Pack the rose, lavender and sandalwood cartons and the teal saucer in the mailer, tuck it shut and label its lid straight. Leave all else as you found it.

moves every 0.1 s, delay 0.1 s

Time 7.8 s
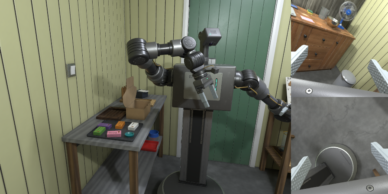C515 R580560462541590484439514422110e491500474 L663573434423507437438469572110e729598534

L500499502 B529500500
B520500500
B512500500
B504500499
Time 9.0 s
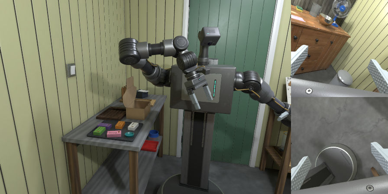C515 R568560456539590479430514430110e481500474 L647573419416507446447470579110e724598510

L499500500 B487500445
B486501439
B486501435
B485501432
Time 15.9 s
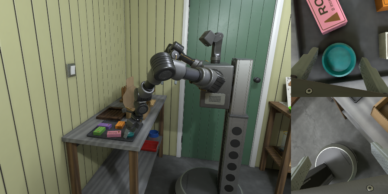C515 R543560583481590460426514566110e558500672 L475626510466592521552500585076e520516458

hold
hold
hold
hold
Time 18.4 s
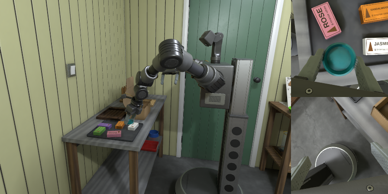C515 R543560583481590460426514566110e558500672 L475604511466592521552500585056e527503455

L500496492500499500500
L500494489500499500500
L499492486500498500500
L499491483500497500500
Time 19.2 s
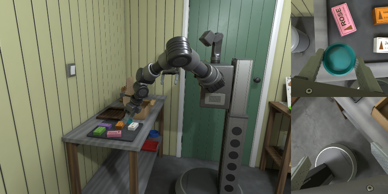C515 R543560583481590460426514566110e558500672 L475598498464591519546500589056e535500448

L504488471500495500500e520495485
L505488470500495500500e522495484
L507489469500495500500e523497484
L509489469499494500500e524498484
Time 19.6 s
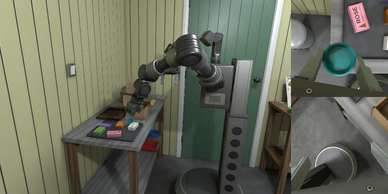C515 R543560583481590460426514566110e558500672 L476593486463591516540500591056e544499442

L511491469500494500500e525499484
L514493469500494500500e525500484
L515495470500494500500
L517498471499495500500
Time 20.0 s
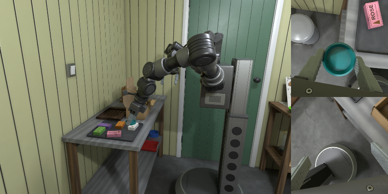C515 R543560583481590460426514566110e558500672 L481590473462591513532500595056e554499434

L520502475499495499500
L521506480499496500500e524516482
L521509486500497500500e521526480
L520512493e517535479
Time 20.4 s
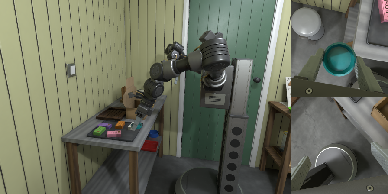C515 R543560583481590460426514566110e558501672 L490591463461591511526500596056e565503427

L517513499e510538483
L514514505499501500500e504543486
L511513509499503500500e500541490
L508511512500504499500e497536493
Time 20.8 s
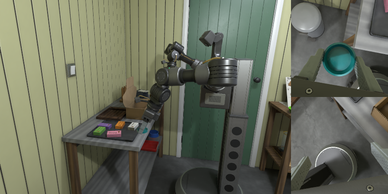C515 R543560583481590460426514566110e558501672 L496596463461591511527500596056e571519419

L507509513500504499500e494533496
L506508515500504500500e493528498
L505508517500505500500e490526500
L505508519500506500500e488522502
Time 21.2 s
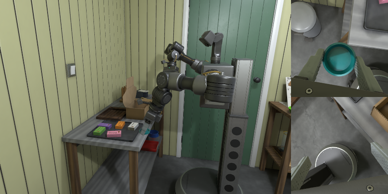C515 R543560583481590460426514566110e558500672 L499600469462591513532500595056e569532417

L504507521500506500500e487517503
L504506522500507500500e486514504
L504504524500508500500e485513505
Re500501500 L503503525500509500500e484509506
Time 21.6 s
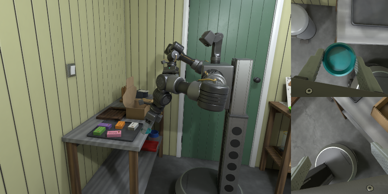C515 R543560583481590460426514566110e558501672 L501603478463591517542500591056e564540418

L503501525500510500500e483506507
L502499527500511500500e482504507
Re500499500 L502499527500511500500e482500508
L502498524500511500500e484498507
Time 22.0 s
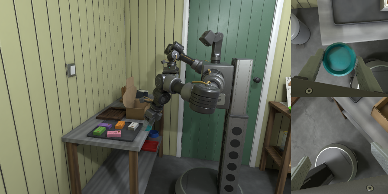C515 R543560583481590460426514566110e558501672 L502604488466592522554500584056e557543421

Re501500500 L502495522500511500500e486495507
L503495520500511499500e488493507
L502493518501510500500e490493506
Re500498500 L502493517501510500500e491491506
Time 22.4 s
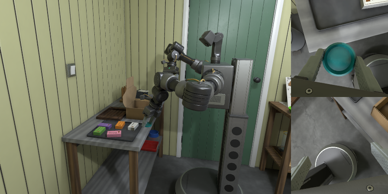C515 R543560583481590460426514566110e558500672 L503602497470592527567500575056e550541425

L502493515500510500500e492490505
L501492512500509500500e493490506
L501492509500508500500e496489504
L501492507500507500500e497490503
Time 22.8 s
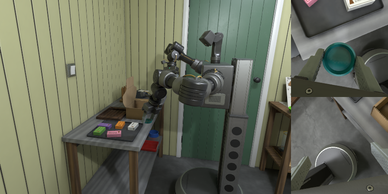C515 R543560583481590460426514566110e558500672 L503599503474591531576500565056e547537427

L501492506500507500500e498491502
L501493505500506500500e499493500
L500493503500505500500e500493500
L500493502500504500500e500493501
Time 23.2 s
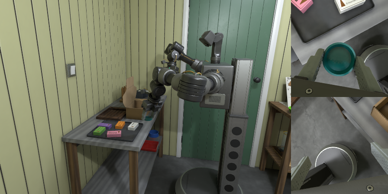C515 R543560583481590460426514566110e558500672 L503596505477591533582500558056e546533428

L500494501500504500500e501493500
L501496500500503500500e502495499
L501496500500502500500e501495501
L501497500500502500500
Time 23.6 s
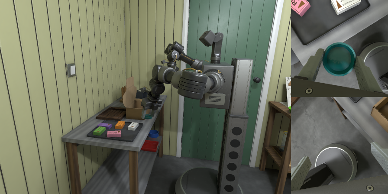C515 R543560583481590460426514566110e558500672 L503594505478591534584500553056e546531428

L500497500
hold
hold
hold
R494500512500500500478 L499500513500502500500
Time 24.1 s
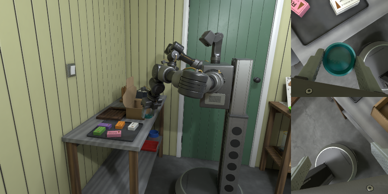C515 R543560583481590460426514566110e558500672 L503593505479591534585500552056e547530428

R487501525500500500460 L497501526500503500500
R480502540500500500460 L495502540500504500500
R476502550500500500460 L493503550500505500500
R474501552500500500460e526505538 L493503554500506500500e460482541
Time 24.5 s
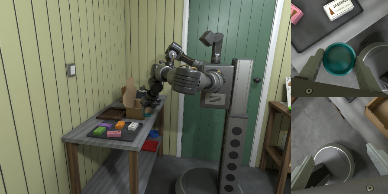C515 R538560592481590460426513566089e561503680 L502594514480592535587500549056e539527434

R474501552500500500460e527502533 L493503554500506500500e461484545
R475500551500500500472e523505528 L494502553501506500500e465488546
R474501552500501500485e519509524 L494503554501506500500e468492549
R473502553e516508519 L493503555500506501500e471494550
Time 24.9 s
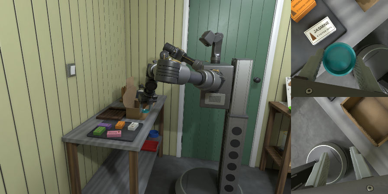C515 R527560613482590460426514565032e571506694 L499595537484592536591500541056e522520453

R473502553e516500514 L493503555500506501500e474496551
R473501552e515494510 L493503554500506500500e478497551
R474501551e510495506 L493503553501506500500e481499551
R475501550 L493503554501506500500e484501551
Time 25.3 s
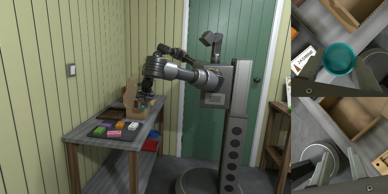C515 R516561635482590460426515566030e578507700 L496597560487592537594500533056e511518474

R476501548e501494498 L493503554501506501500e488501551
R479501540e500491495 L493503555500506501500
R486501528e499492495 L493502553500506500500
R493499514 L494502553501506500500
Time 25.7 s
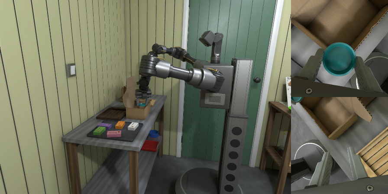C515 R506562655482590460426515566030e579505700 L493598583490592539597500524056e505518496

L494503552501506501500
L493503552500506501500
R500500499 L493502549500505500500
L495502539500504500500
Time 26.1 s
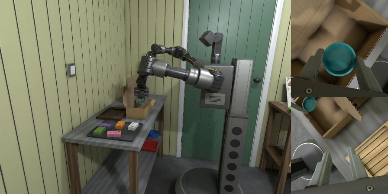C515 R504562658481590460426514566030e579504700 L490600605494592540599500515056e505520518

L496501528501503501500
L498500514
hold
L500500499500500500500
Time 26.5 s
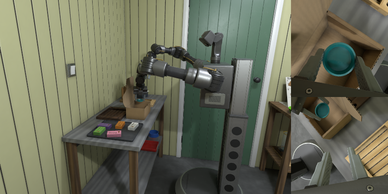C515 R504562659481590460426514566030e579504699 L489600618496592540599500511056e507522531

L500500499
hold
L499505501
L499514502
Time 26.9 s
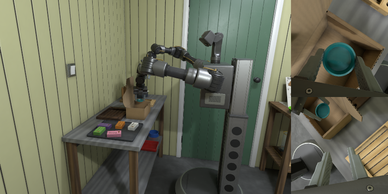C515 R504562658481590460426514566030e579504699 L489600618496592540599500511056e507522531

L499526505
L499535507
L499539508
L499538507
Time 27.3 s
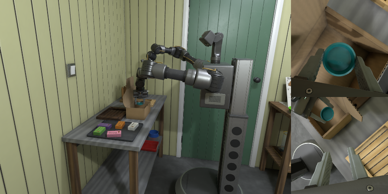C515 R504562658481590460426514566030e579504699 L488610619496592540599500511056e506529534

L500531505
L500522504
L500514503
L500507501
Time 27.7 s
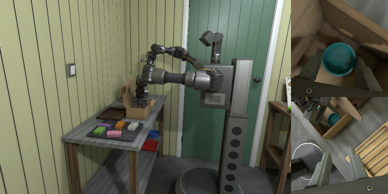C515 R504562658481590460426514566030e579504699 L488624622496592540599500511056e507538538

L500503500500500500512
L500500500
hold
hold
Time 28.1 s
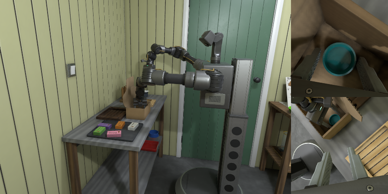C515 R504562658481590460426514566030e579504699 L488626622496592540599500511068e507540538

L500500500
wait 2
L501487497
L501473495
L501458492
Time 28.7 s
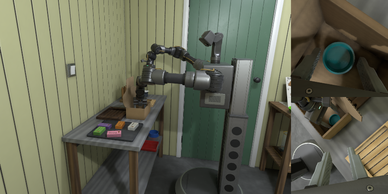C515 R504562659481590460426514566030e579504699 L488622622496592540599500511068e507539538

L501450488500499500500
L498450480500496500500
L496458471500492500500e498469469
L493475462500486500500e497479464
